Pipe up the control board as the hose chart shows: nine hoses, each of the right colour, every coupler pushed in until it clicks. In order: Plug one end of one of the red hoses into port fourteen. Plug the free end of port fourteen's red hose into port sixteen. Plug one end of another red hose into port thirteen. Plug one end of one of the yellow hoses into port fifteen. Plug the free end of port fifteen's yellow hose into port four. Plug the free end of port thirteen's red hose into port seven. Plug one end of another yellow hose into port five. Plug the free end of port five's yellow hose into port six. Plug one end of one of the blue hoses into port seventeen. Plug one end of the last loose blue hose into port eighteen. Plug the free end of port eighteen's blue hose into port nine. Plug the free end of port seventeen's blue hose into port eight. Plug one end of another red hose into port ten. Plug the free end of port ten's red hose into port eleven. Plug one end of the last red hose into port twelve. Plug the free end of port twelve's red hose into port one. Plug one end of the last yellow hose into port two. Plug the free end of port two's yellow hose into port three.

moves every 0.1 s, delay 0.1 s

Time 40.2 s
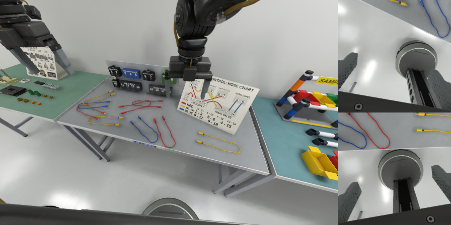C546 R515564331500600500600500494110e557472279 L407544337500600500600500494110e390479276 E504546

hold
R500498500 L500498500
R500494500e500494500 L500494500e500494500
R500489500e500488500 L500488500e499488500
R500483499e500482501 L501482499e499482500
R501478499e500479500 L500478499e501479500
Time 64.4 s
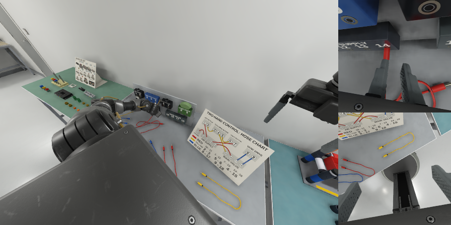C546 R581564292500600500567500425110e576472225 L473679424503578562570543443019e417599353 E548546

L504501490494518494500
L504502490493518494500
L504502491493517495500
L503502491493517496500
L503503491493518496500
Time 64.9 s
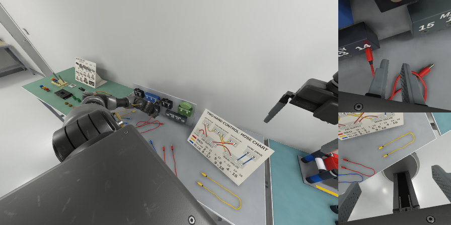C546 R581564292500600500567500425110e576472225 L475679419528583548552529419019e411591353 E548546

L503503492493518496500
L503502492493517496500
L503503491492517497500
L504502491492517498500
L504504491492518499500
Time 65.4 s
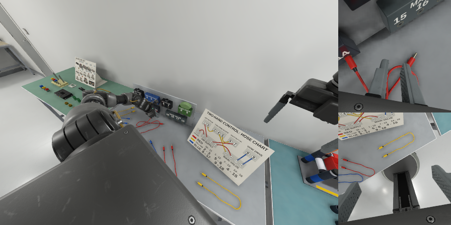C546 R581564292500600500567500425110e576472225 L476681415545585525525515404019e411589354 E548546

L504506491492518499500
L504509492492516499500
L504511493493514500500
L505515495495511500500
L506519496497507500500
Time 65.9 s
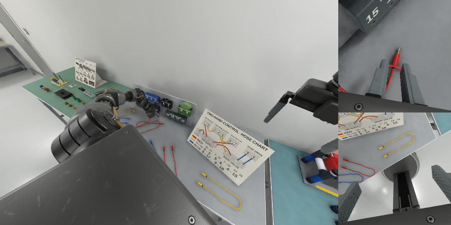C546 R581564292500600500567500425110e576472225 L478685411551586500497502400019e423592359 E548546

L504517497
L502509499500501501500
hold
hold
hold
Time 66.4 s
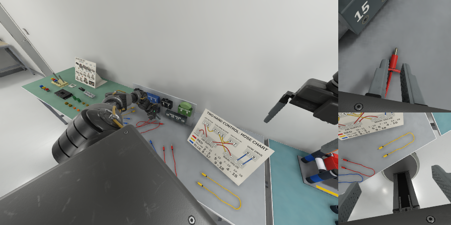C546 R581564292500600500567500425110e576472225 L480691410550586496492500400019e432596361 E548546

L499503500499501496497
L499507500499502491500
L500510499498502488500
L499512500498502487500
L501513503499501488500
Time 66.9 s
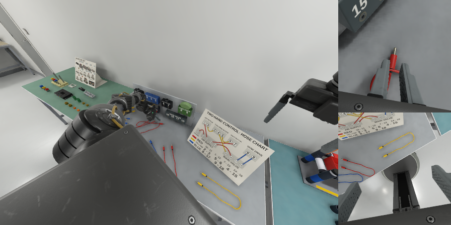C546 R581564292500600500567500425110e576472225 L480694409561579493490499401016e438599362 E548546

L502510502500502490500e528523490
L504511498e515522488
L504514497500501498500e508520487
L504511498e504515490
L502507498
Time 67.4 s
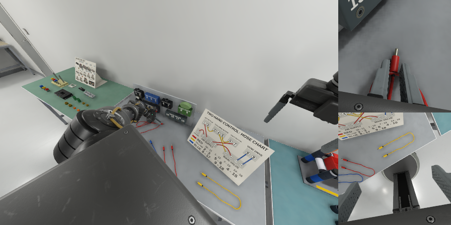C546 R581564292500600500567500425110e576472225 L481700409569572490486499401016e452609358 E548546

L501503500
L500502500500500500500
hold
L500501500500500500483
hold
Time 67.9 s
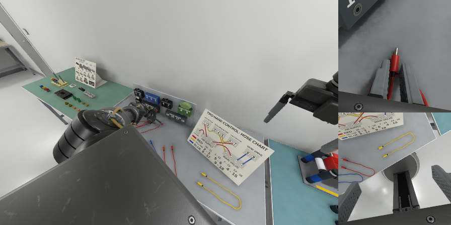C546 R581564292500600500567500425110e575472225 L481701410569572490486500401016e452612356 E548546

hold
hold
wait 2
L499493501500499500500e475479512
L500483500
L501472499500498501500
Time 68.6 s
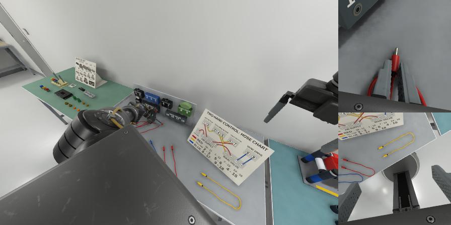C546 R581564292500600500567500425110e575472225 L481700410569571491487499401011e449609358 E548546

L502467496500495501500
L503468495500490502500
L507472495500485503500
L509480494500482504500
L510487494500481504500
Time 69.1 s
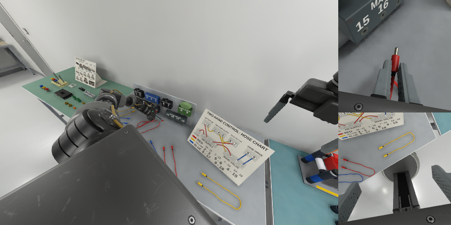C546 R581564292500600500567500425110e576472225 L483686408567574500501500400011e423591360 E548546

L510493493500481503500
L510496493499480503500
L510497493499480503500
L510497492499481504500
L510498492498481504500
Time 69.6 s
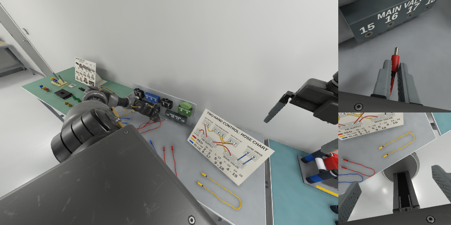C546 R581564292500600500567500425110e576472225 L488682405558578522535500406011e413586357 E548546

L510498492498481504500
L510498492498481503500
L510498493498481503500
L510500494497480503500
L512501496497480503500
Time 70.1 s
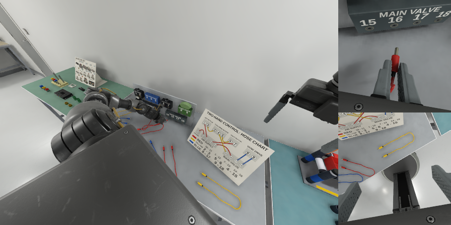C546 R581564292500600500567500425110e575472225 L493681401543583536565500424011e414588357 E548546

L513505499497481503500
L513510503497483503500
L514515510498486502500
L514518514498490501500e528519502
L512519515499495501500
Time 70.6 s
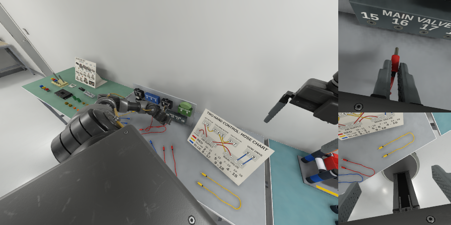C546 R581564292500600500567500425110e575472225 L499685402527586543585500448011e424598357 E548546

L509516513
L505510507
L502502502
L500499500
hold
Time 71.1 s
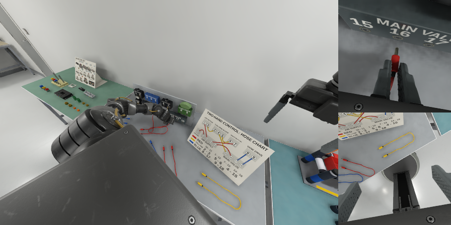C546 R581564292500600500567500425110e575472225 L503692407524587544588500452011e432603357 E548546

hold
hold
hold
L499498498502500499500
L497497496504500498500
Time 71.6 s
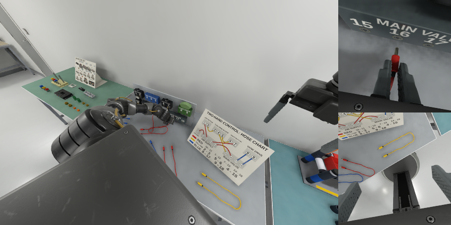C546 R581564292500600500567500425110e576472225 L503692407524587544588500452011e432603357 E548546

L497498495506500497500
L499498497508500495500
L500499499509500495500
L500499501509500495500
L502500503507500496500
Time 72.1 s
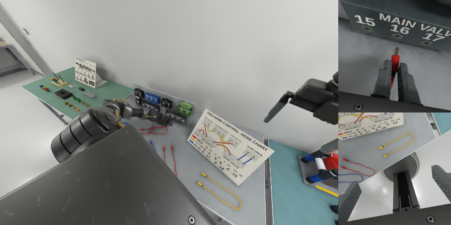C546 R581564292500600500567500425110e576472225 L503691406529579554588500452011e427603355 E548546

L502501504506500497500
hold
L501500501
hold
hold
hold
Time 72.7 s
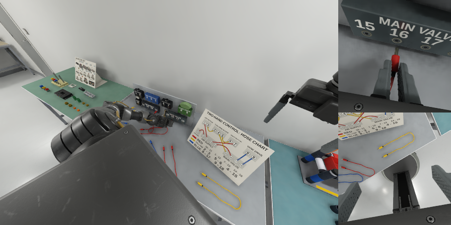C546 R581564292500600500567500425110e576472225 L503691407532574559588500452011e426605353 E548546

hold
L499497501500500499500
L499495503501500499500
L500496504
L502499505
L503500505
L503501505
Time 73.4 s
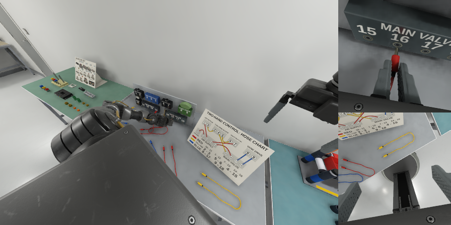C546 R581564292500600500567500425110e576472225 L503690409533573560588500452011e426605353 E548546

L503500505
L503499506
hold
hold
hold
